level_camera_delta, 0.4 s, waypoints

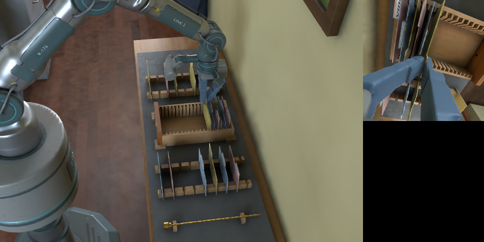R 85 936 984, -2 100 -1, -99 -2 -14, 1. Base. Camera 1041, 0 73 69, 100 -1 0

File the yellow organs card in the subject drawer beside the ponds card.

R500511500500500500499
